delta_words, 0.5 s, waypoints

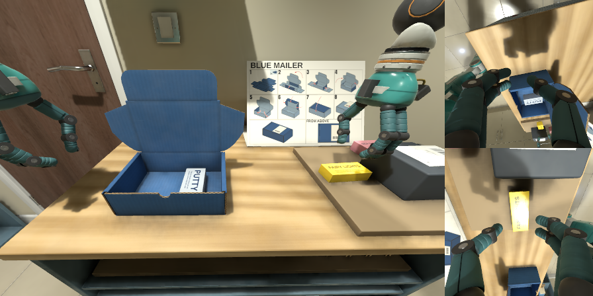R 303 169 292, -7 99 -8, 9 -7 -99, 55, tips 0 -36 145, 12 36 147, -12 36 147. L -306 150 230, 25 97 1, 24 -7 97, 26, tips 0 22 145, 12 -21 147, -12 -20 147. Base. Head 0 31. Camera 276, 0 52 85, 100 0 0

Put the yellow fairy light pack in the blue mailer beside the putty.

R left 1 down 70 near 8 tipaway 0 close 1t500500500i500499500m500499500 L right 0 open 1t500499500i500500500m500500500 E501500
